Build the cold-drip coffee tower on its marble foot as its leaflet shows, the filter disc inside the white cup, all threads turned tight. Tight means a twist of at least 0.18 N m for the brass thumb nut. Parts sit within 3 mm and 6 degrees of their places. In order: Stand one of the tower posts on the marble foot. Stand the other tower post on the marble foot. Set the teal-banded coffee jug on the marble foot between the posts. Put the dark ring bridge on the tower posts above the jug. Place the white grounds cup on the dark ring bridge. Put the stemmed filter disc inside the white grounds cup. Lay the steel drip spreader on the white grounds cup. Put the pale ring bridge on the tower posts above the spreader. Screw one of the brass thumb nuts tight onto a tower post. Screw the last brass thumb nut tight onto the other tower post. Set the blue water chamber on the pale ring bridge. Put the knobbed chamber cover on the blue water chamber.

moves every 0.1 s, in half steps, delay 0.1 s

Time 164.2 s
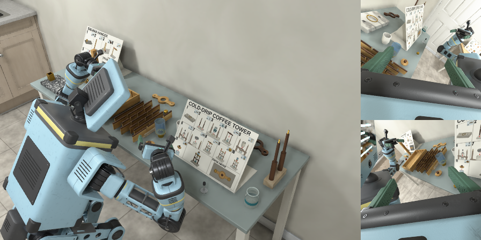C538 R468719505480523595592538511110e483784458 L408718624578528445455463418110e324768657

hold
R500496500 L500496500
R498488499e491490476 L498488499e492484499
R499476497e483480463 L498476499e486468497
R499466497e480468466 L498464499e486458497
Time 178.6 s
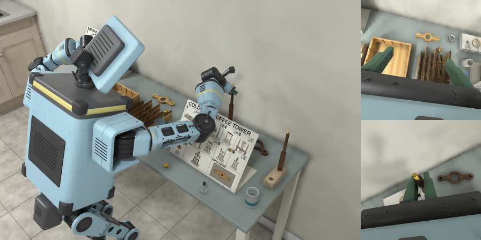C538 R566733608563568538552499415013e515713514 L408711659549572549571500429110e312705636

Re499500502
hold
hold
R493502510
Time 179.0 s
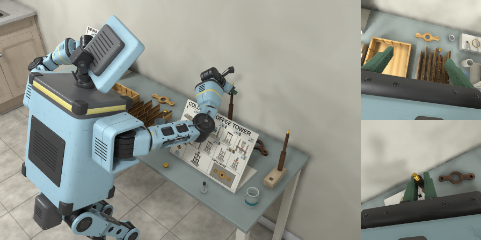C538 R566733609563568538552500415013e515713514 L409711659549572549571500429110e312705636

R483502525
R474502541e486478533
R470502548
R475508539
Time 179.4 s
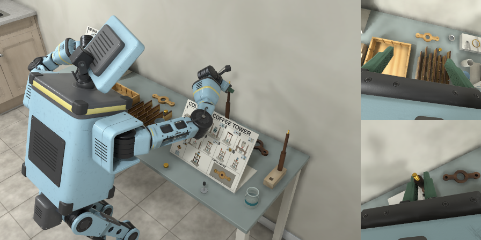C538 R561733617563568538552500415013e512710521 L408711659549572549571500429110e312705636

R486524520499498502500
R497528505
R500522500500500500500
R500510500
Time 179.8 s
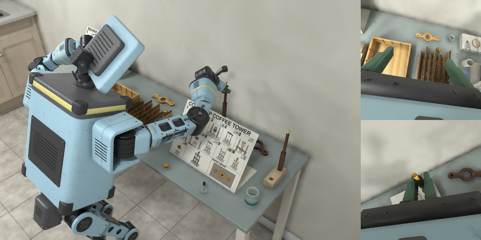C538 R559738619562568538552500415013e510711523 L409711659549572549571500429110e312705636

hold
hold
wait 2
R498500499
hold
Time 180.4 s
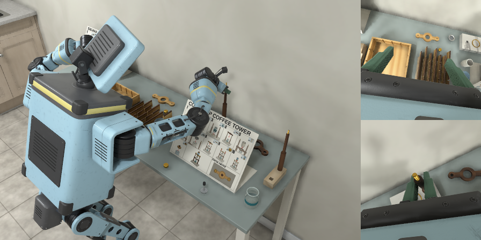C538 R559739619562568538552500415013e510712523 L409711659549572549571500429110e312705636

R500504500
R500508500e504494497
R500512500e504492495
R501510498e504494495
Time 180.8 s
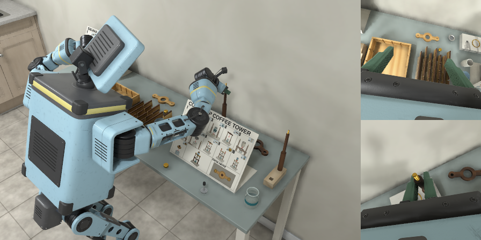C538 R559740619563568538552500415013e510711523 L408711659549572549571500429110e312705636

R500508500
R500510500
R500510500
R500510500
